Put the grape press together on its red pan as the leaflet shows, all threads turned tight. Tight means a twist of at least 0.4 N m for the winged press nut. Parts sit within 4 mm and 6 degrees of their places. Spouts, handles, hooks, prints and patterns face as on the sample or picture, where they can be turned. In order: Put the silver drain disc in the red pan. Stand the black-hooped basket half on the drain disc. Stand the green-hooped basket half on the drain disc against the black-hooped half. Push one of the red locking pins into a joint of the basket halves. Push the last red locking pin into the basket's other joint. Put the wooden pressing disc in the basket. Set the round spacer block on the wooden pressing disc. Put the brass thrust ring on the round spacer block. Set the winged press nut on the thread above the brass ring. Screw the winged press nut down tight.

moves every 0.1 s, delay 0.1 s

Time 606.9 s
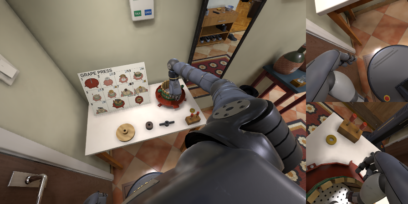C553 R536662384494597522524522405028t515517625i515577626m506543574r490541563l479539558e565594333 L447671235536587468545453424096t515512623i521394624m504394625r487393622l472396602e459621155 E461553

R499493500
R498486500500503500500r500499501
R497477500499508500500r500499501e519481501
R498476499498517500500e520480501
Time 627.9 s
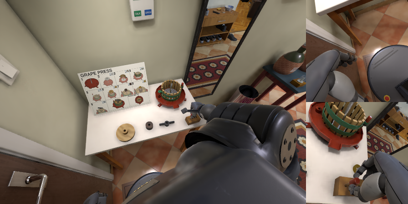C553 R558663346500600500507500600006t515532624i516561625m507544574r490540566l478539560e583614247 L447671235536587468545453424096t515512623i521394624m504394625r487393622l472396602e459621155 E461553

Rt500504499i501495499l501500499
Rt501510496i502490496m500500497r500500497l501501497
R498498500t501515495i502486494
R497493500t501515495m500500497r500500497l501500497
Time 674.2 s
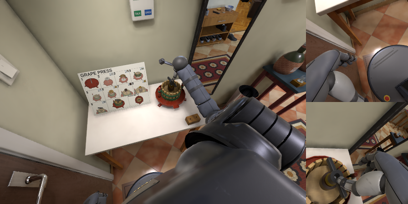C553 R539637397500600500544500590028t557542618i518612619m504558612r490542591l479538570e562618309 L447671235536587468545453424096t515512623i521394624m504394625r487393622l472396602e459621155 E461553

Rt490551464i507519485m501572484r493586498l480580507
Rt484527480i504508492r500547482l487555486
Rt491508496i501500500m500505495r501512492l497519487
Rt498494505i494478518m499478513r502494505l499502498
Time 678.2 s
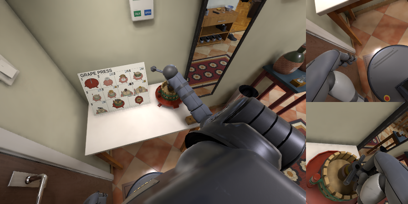C553 R525645394500600501544499590000t521544580i516552626m506544574r490540566l478539560e553622308 L446671235536587468545453424096t515512623i521394624m504394625r487393622l472396602e459621155 E461553

R482503530
R496503532i500496499
R510503531
R521503524
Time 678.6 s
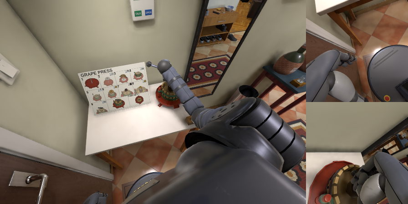C553 R523646405500600500544500590000t521544580i518546624m506544574r490540566l478539560e548619315 L447671235536587468545453424096t515512623i521394624m504394625r487393622l472396602e460621155 E461553

R529502514
R532502501
R530502489i499503501
R522502479e534502478
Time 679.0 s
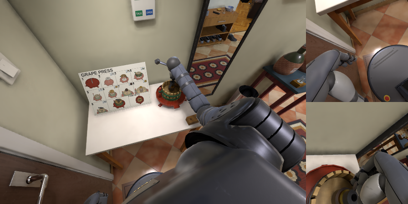C553 R536646408500600500544500590000t521544580i518545623m506544574r490540566l478539560e555617316 L448671235536587468545453424096t515512623i521394624m504394625r487393622l472396602e461621155 E461553

R512502471
R499502468
R485503470i500501500
R473502478
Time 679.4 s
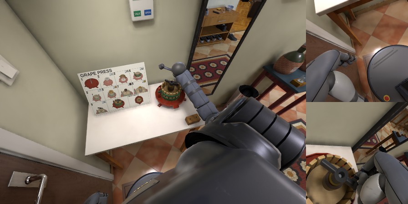C553 R538646396499600501544499590000t521544580i517549625m506544574r490540566l478539560e560620307 L447671235536587468545453424096t515512623i521394624m504394625r487393622l472396602e458621155 E461553

R465502488i500501500
R464502501i500497499
R468503513i501495499
R476503523
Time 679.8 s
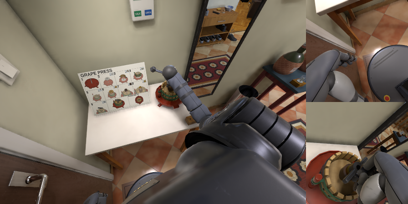C553 R526646393500600501544499590000t521544580i517551625m506544574r490540566l478539560e555623306 L447671235536587468545453424096t515512623i521394624m504394625r487393622l472396602e459621155 E461553

R486503531i500497499
R498503533
R511503530
R522503521i499503501
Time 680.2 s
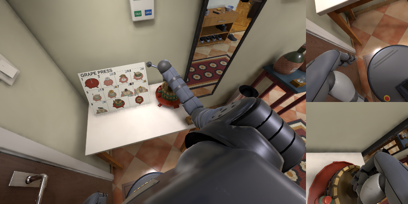C553 R523647405500600500544500590000t521544580i518544623m506544574r490540566l478539560e548619315 L447671235536587468545453424096t515512623i521394624m504394625r487393622l472396602e459621155 E461553

R530502511i499504501e530493499
R532502499i499505501e535496491
R529502487
R521502477i499506502
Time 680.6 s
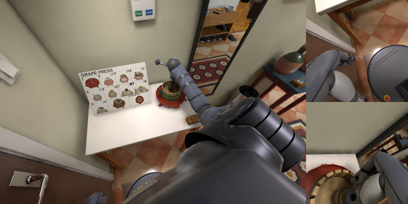C553 R538647407500600500544500590000t521544580i518546623m506544574r490540566l478539560e558617314 L448671235536587468545453424096t515512623i521394624m504394625r487393622l472396602e461621155 E461553

R510502470i500501501
R496503468i500498499
R483503471i501495498
R471502479i501494498
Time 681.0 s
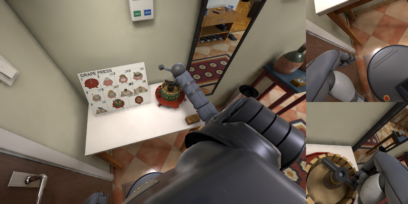C553 R538647396499600501544499590000t521544580i517549624m506544574r490540566l478539560e560620306 L447671235536587468545453424096t515512623i521394624m504394625r487393622l472396602e458621155 E461553

R465502490i501493498
R465503503i501492497
R470503515i501494498
R478503525i501495498
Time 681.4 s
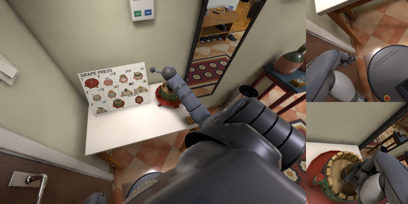C553 R525647394500600501544499590000t521544580i518543623m506544574r490540566l478539560e555623306 L447671235536587468545453424096t515512623i521394624m504394625r487393622l472396602e459621155 E461553

R488503531
R501503532e506487518
R514502529
R522502520
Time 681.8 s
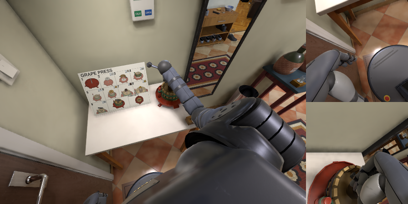C553 R523648406500600500544500590000t521544580i519539621m506544574r490540566l478539560e548619315 L447671235536587468545453424096t515512623i521394624m504394625r487393622l472396602e459621155 E461553

R526502510i499502501
R524503502i499503501
R520503497
R513502494i499504501
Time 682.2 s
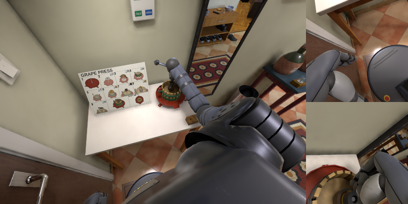C553 R534648410500600500544500590000t521544580i519539621m506544574r490540566l478539560e553617316 L447671235536587468545453424096t515512623i521394624m504394625r487393622l472396602e460621155 E461553

R508502494i499504502
R504502495i499504502
hold
Ri500501500
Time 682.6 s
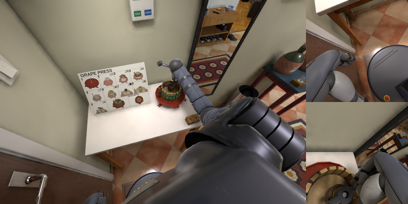C553 R537648407500600501544500590000t521544580i518542622m506544574r490540566l478539560e556618314 L447671235536587468545453424096t515512623i521394624m504394625r487393622l472396602e459621155 E461553

hold
hold
R502502495
R505502490
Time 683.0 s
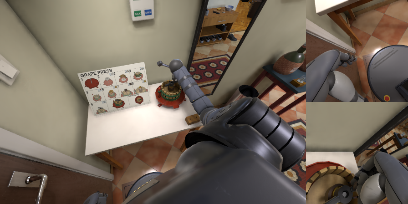C553 R538648406500600500544500590000t521544580i518543622m506544574r490540566l478539560e557618313 L447671235536587468545453424096t515512623i521394624m504394625r487393622l472396602e459621155 E461553

R505502488i500499500
R503501489
R500502492i500497499
R499502495i501496498
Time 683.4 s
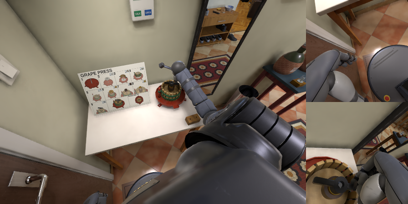C553 R540648402500600501544500590000t521544580i518543622m506544574r490540566l478539560e560619310 L447671235536587468545453424096t515512623i521394624m504394625r487393622l472396602e459621155 E461553

hold
hold
Ri500497499
Ri500496498
R498501499
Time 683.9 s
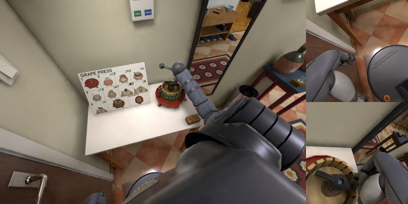C553 R540648401500600500544500590000t521544580i519542622m506544574r490540566l478539560e560619309 L447671235536587468545453424096t515512623i521394624m504394625r487393622l472396602e459621155 E461553

R497502494
R497501489
R496501487
R495502488i501494497
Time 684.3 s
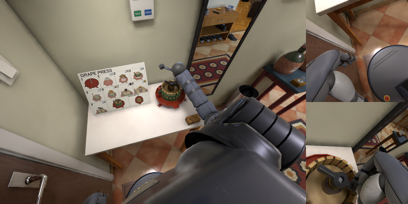C553 R540648399500600501544499590000t521544580i518543622m506544574r490540566l478539560e561620307 L447671235536587468545453424096t515512623i521394624m504394625r487393622l472396602e459621155 E461553

R496503490i501493497
R496503491i501492497
Ri502490496
Ri502487495
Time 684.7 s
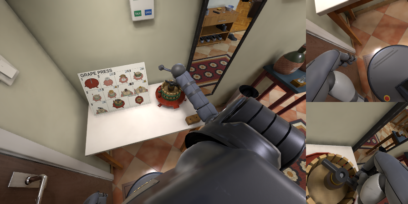C553 R539647397500600502544499590000t521544580i517551625m506544574r490540566l478539560e561621305 L447671235536587468545453424096t515512623i521394624m504394625r487393622l472396602e459621155 E461553

Ri502487495
hold
Ri503485494
R496505492
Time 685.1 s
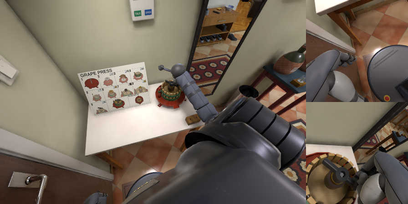C553 R539647397500600501544499590000t521544580i517551625m506544574r490540566l478539560e561621305 L447671235536587468545453424096t515512623i521394624m504394625r487393622l472396602e459621155 E461553

R495505490
R494505491
Ri498484493
R494506494
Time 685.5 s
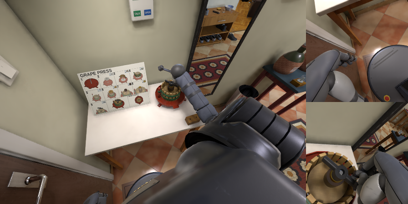C553 R538647396500600502545499589000t521544580i521554627m506544574r490540566l478539560e561621304 L446671235536587468545453424096t515512623i521394624m504394625r487393622l472396602e459621155 E461553

Ri499481492
Ri500484494
R495505492i502479492
R493505491i503480492
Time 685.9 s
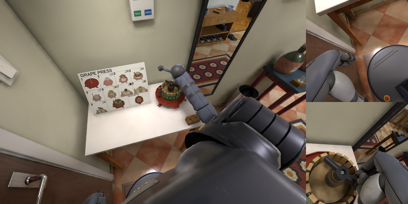C553 R538647395500600502544499590000t521544580i516555626m506544574r490540566l478539560e561621304 L447671235536587468545453424096t515512623i521394624m504394625r487393622l472396602e459621155 E461553

Ri504480492
Ri503482493
hold
Ri500481492
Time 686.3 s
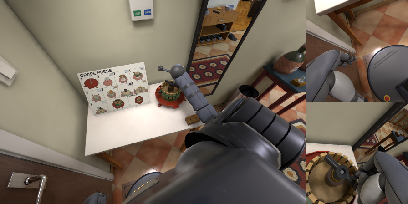C553 R538647395501600502545498589000t521544580i524552626m506544574r490540566l478539560e560621304 L446671235536587468545453424096t515512623i521394624m504394625r487393622l472396602e458621154 E461553

hold
R490504496i495482492
R497502498i504480492
R502497498
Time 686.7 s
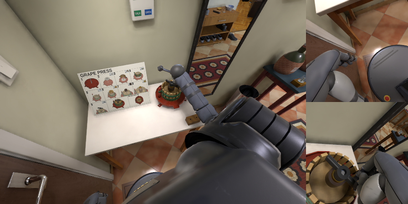C553 R538647395500600501545499589000t521544580i517551625m506544574r490540566l478539560e561621304 L447671234536587468545453424096t515512623i521394624m504394625r487393622l472396602e459621154 E461553

R502490499i505481492e517493501
R500477497500498500500
R496466492501496500500
R494470483504491499500i501496498
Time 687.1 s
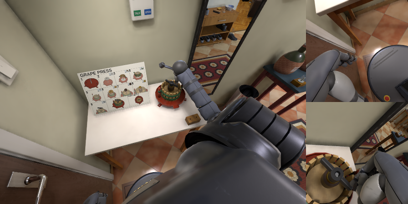C553 R540640395500600501543499590000t521543581i519539621m506544574r490540566l478539560e563619306 L447671235536587468545453424096t515512623i521394624m504394625r487393622l472396602e459621155 E461553

R495481476506487498500i499503501
R496490472507484498500i499505502
R496494470507483498500i499507503
R495495470507484498500i499507503
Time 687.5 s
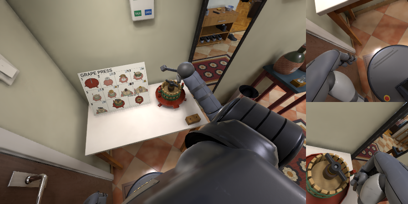C553 R539632385501599511524489596000t521544580i518542622m506544574r490540566l478539560e571619299 L447671235536587468545453424096t515512623i521394624m504394625r487393622l472396602e459621155 E461553

R494495472507485498500
R494497478505488498500
R495500486503492499500
R497501494
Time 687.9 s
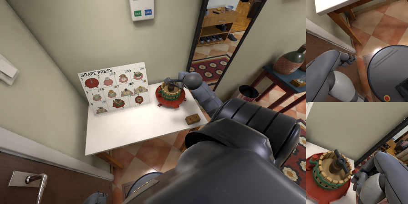C553 R538629375501598521504479598000t521544580i517548625m506544574r490540566l478539560e580618286 L447671235536587468545453424096t515512623i521394624m504394625r487393622l472396602e459621155 E461553

R497502499
hold
hold
hold
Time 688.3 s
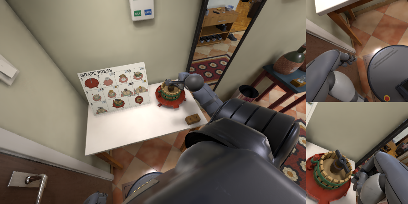C553 R538629373500598521503479598000t521544580i517548625m506544574r490540566l478539560e581618283 L447671235536587468545453424096t515512623i521394624m504394625r487393622l472396602e459621155 E461553

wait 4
Rt500501502i499503501m500500501
R496502500t499498518i499517504m500501512r500499505l500499501
Rt497481538i500535504m499509531r499500524l500497514
Rt495458539i503543500m498538545r497527550l498510538
